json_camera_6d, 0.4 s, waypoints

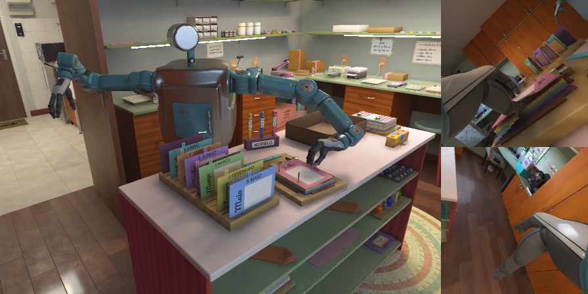R -659 -152 1302, 3 92 38, -17 38 -91, 96, tips 15 -12 123, 21 106 124, 4 106 125. L 356 62 1187, -56 83 -5, 63 47 61, 19, tips 15 -30 125, 21 -63 125, 4 -63 125. Base. Camera 1385, -3 -92 -38
{"right": {"position": [-0.659, -0.152, 1.302], "rotation": [0.985, 0.041, -0.165, -0.168, 0.379, -0.910], "gripper": 0.096, "thumb": [0.015, -0.012, 0.123], "index": [0.021, 0.106, 0.124], "middle": [0.004, 0.106, 0.125]}, "left": {"position": [0.356, 0.062, 1.187], "rotation": [-0.530, -0.310, 0.789, 0.635, 0.472, 0.612], "gripper": 0.019, "thumb": [0.015, -0.030, 0.125], "index": [0.021, -0.063, 0.125], "middle": [0.004, -0.063, 0.125]}, "base": [0.000, 0.000, 0.000]}

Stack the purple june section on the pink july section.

{"right": {"position": [-0.659, -0.152, 1.302], "rotation": [0.985, 0.041, -0.165, -0.168, 0.379, -0.910], "gripper": 0.096, "thumb": [0.015, -0.012, 0.123], "index": [0.021, 0.106, 0.124], "middle": [0.004, 0.106, 0.125]}, "left": {"position": [0.365, 0.051, 1.194], "rotation": [-0.599, -0.289, 0.747, 0.592, 0.467, 0.656], "gripper": 0.019, "thumb": [0.015, -0.029, 0.124], "index": [0.021, -0.063, 0.125], "middle": [0.004, -0.063, 0.125]}, "base": [0.000, 0.000, 0.000]}
